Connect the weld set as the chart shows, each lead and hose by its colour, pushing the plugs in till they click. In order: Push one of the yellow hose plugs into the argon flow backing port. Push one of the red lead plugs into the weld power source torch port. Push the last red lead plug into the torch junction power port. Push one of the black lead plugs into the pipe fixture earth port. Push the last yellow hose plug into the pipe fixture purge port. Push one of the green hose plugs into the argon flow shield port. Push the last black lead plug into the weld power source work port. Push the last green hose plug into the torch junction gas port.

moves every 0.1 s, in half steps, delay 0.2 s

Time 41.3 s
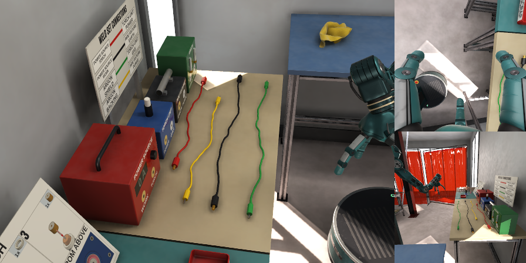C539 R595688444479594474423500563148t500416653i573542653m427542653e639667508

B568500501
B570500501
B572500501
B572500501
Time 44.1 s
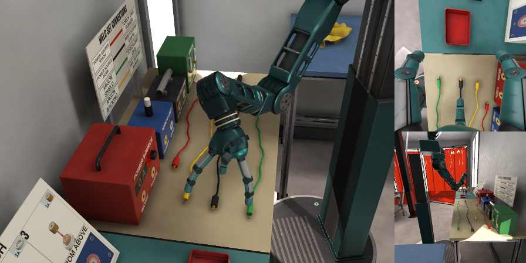C539 R506688434479594474422500563148t500416653i573542653m427542653e547667498

R503502520501506502500t500505500i495497500m505497500
R503504544500514506500t500511500i491495500m509495500
R503508567503522508500t500511500i490494500m510494500
R500510585505530507500t500509500i491495500m509495500
R498516603506538506500t500506500i491495500m509495500
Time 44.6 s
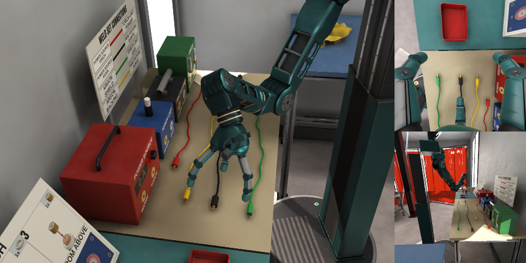C539 R506689442474594477428497570132t500426653i564537653m436537653e550672503

R497520616506544506500t500505500i491495500m509495500
R496520620508546506500t500505500i491495500m509495500
R495520623510548503500t500507500i491495500m509495500
R495520623511550502500t500508500i490494500m509495500
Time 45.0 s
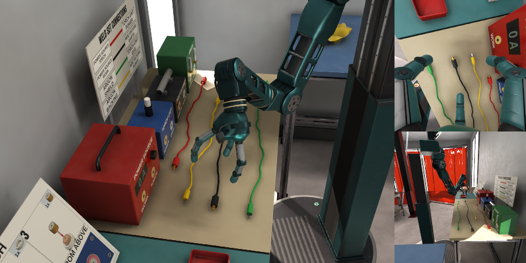C539 R506693466465593490452491587111t500433653i554531653m446531653e559680516

R497522622511552502500t500508500i490494500m510494500
R497520622511552502500t500508499i490494499m510494499
R497520622511552500500t500508500i490494494m510494495
R497520622511554500500t500508500i490494489m510494490
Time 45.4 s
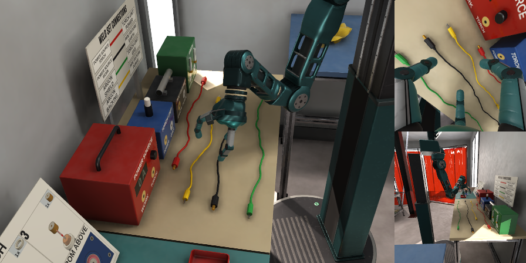C539 R505697489463593508483485597089t500442653i543525653m456525653e565684524

R496520620511554500500t500509500i489494485m511494485
R498520620511554502500t500512494i490494489m510494488
R497520618513554502500t500512490i491495494m509495493
R499520617513554502500t500511487i497498498m503498498
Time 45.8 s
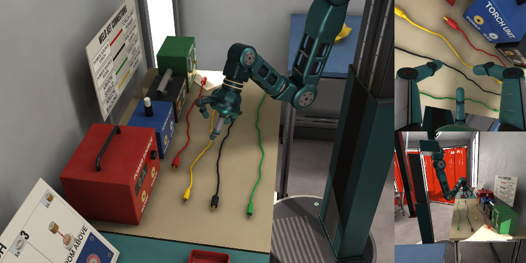C539 R505701518471591529525478594056t500455651i528516638m472516638e575687533

R499522617511554502500t500512489i497498500m504498500
R500522619512554504500t500510493
R498524620514554504500t500507497
R499526621515554505500t500496504i497498499m503498499
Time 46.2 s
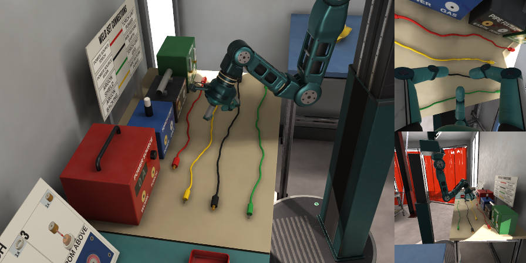C539 R506706543485588545560472575038t500471637i523513637m477513637e579688536

R499528621515552505500t500500501i490494494m510494494
R500532621517550505500t500499499i500500499m499500500
R499534617517546507500t500505497i503501501
R499540604515540505500i505503503
